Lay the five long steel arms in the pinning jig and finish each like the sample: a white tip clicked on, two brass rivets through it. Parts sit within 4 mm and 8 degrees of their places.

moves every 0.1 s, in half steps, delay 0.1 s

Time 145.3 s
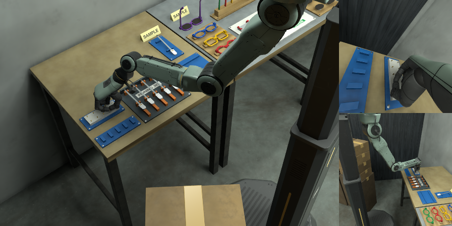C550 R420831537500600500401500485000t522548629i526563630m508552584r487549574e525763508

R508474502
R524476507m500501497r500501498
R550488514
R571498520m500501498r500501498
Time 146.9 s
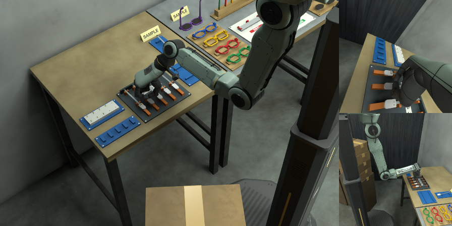C550 R461826549500600500401500485000t522548629i526563630m508553578r487551569e554773500

R500506500
R500512500
R500514500
R500512500
R500506500
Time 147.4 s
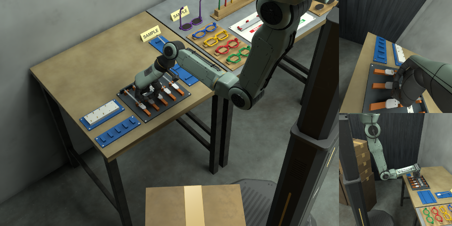C550 R461828549500600500401500485000t522548629i526563630m508553578r487551569e554773500

R500502500
hold
hold
Ri500498499
Rt500501500i500499500
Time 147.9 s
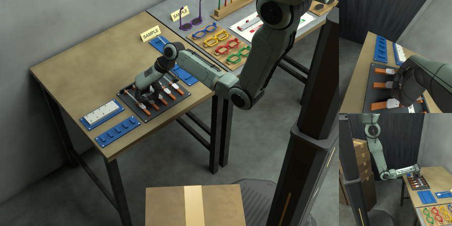C550 R461829549500600500401500485000t522548629i526563630m508553578r487551569e554773500

Rt500499500i500501500
hold
Rt500498500i500502500m500500501r500500501
Rt500495500i499506500m500499505r500499505
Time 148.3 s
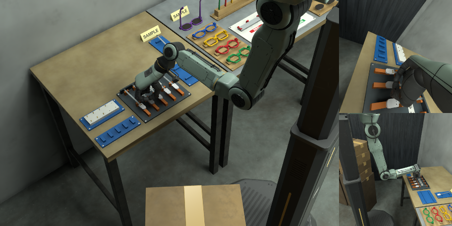C550 R461829549500600500401500485000t522547629i526564631m508553578r487551569e554773500

Rt500493500i498508500m500499508r500499507
Rt500495500m500499508r500499507
Rt500498500m500500506r500499505
Rr500499503
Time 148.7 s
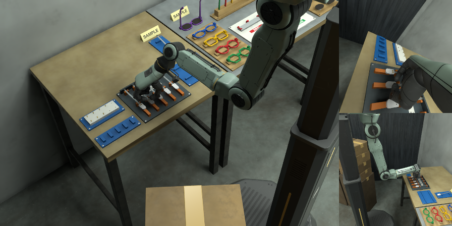C550 R461829549500600500401500485002t522541629i524571631m508552586r487549576e554773500

R500498500
R498488500m499500501r500500501
R492480500
R468484497m500500501
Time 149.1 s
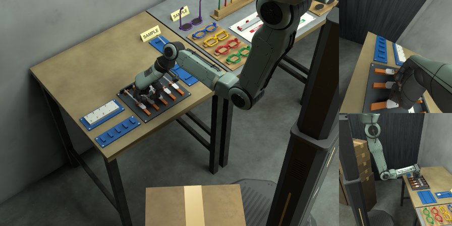C550 R461829549500600500401500485003t522540629i524572631m508552589r487548579e554773500

R444494494
R418498491
R400500489
R392500486
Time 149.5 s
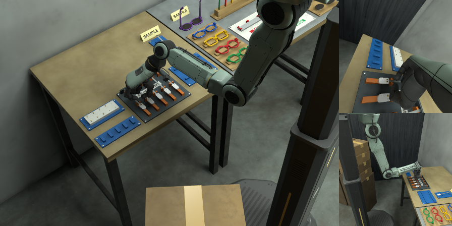C550 R449826547500600500401500485003t522540629i524572631m508552589r487549579e546771504

R392498488
R398498489
R406498489
R430498492
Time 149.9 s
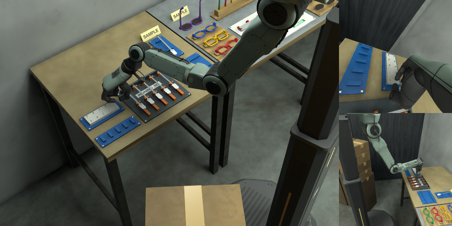C550 R426826545501600500401501484003t522540629i524572631m508552590r487549579e529764510

R456498495
R480500497
hold
hold
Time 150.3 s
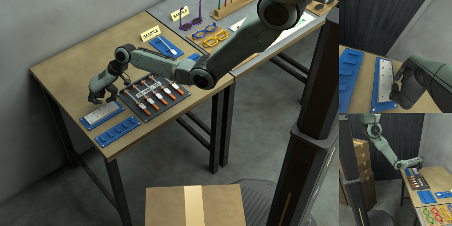C550 R415826543501600500401501484003t522540629i524572631m508552590r487549579e519758513

hold
hold
R500512500
R500522500
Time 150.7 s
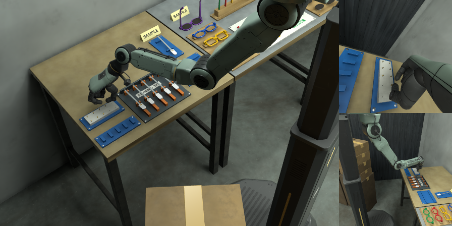C550 R415826543500600500401500485003t522540629i524572631m508552590r487549579e520759513

R500522500
R500516502
R500510500
R500502500
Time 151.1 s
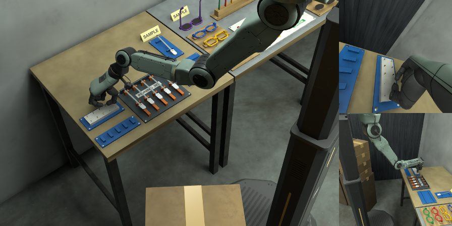C550 R415831543500600500401500485003t522540629i524572631m508552590r487549579e519758513

hold
Rt500502500i500498500
Rt500505500i500495500
Ri501495500
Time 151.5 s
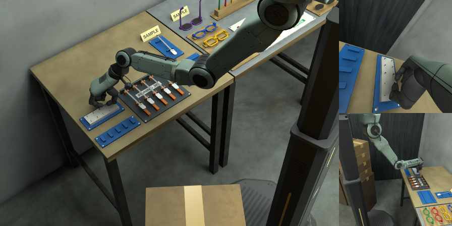C550 R415831543500600500401500485002t522541629i524572631m508552590r487549579e519758513

Rt500504500i501495500
Rt500504500i501495500
Ri500495500
Rt500504500
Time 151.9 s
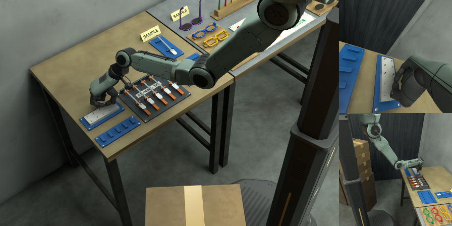C550 R415831543500600500401500485000t522546629i525567631m508552590r487549579e519758513

Rt500501499i500498499
Rt501503498i501496498m500500497r500500497
Ri501496497m500499496r500500496
Rt501504498i501496498
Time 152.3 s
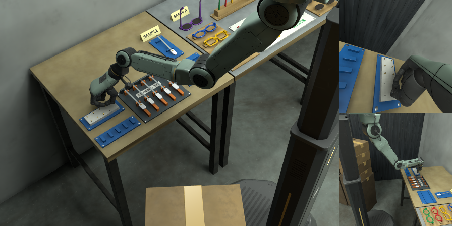C550 R415831543500600500401500485000t522548629i525564631m508552589r487549579e519758513

Rm500500496r500500497
R500494500m500500496r500500497
R502486500m500500496r500500497
R508476500m500500496r500501497
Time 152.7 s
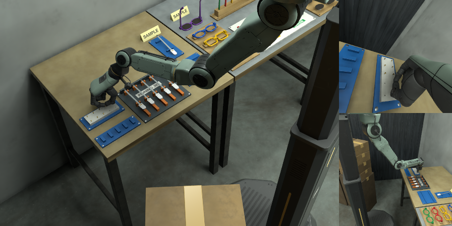C550 R415831543500600500401500485000t522548629i525563631m508552583r487549574e519758513

R520472503
R548482508m500501497r500501498
R574494510
R592500511m500501498r500501498
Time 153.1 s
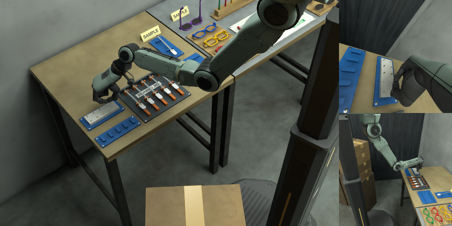C550 R420826544500600501401500485000t522548629i525563631m508552579r487550571e524761512

R600500513
R604502513
R602502513
R598502513
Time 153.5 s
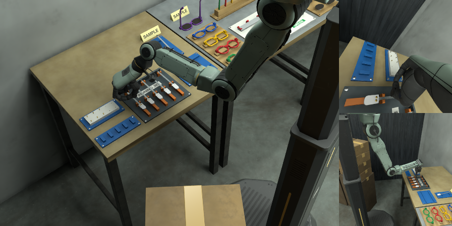C550 R441825547499600501401499485000t522548629i525563631m508553577r487551569e541769506

R590502513
R566506510
R540508505
R518504503
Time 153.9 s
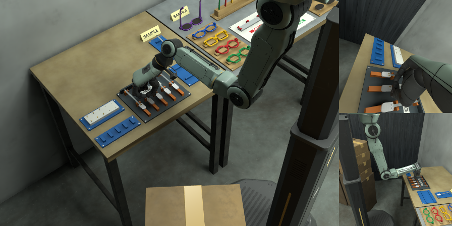C550 R460826549499600501401499485000t522548629i525563631m508553577r487551569e553772501

hold
hold
R500508500
R500514500
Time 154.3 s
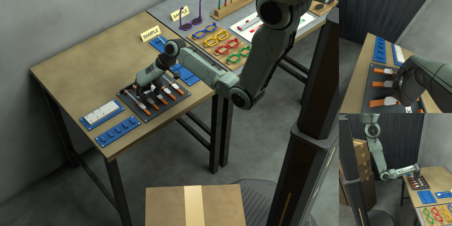C550 R462826550500600500401500485000t522548629i525563631m508553577r487551569e554773500

R500514500
R500510500
R500506500
hold
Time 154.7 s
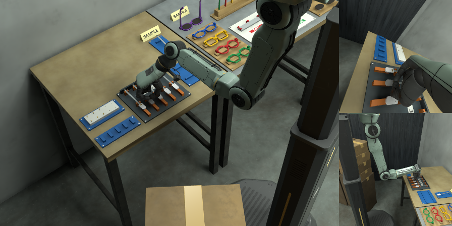C550 R462829550500600500401500484000t522548629i525563631m508553577r487551569e554773500

hold
Rt500503499i500497499
Rt500501500i500499500
Rt500499500i500501500
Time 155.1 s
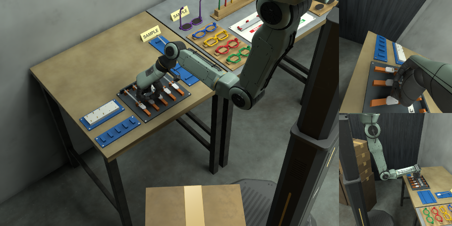C550 R462829550500600500401500485000t522548629i525563631m508553577r487551569e554773500

hold
Rt500499500i500501500
Rt500496500i499505500m500499505r500499505
Rt500493500i499508500m500500507r500499506
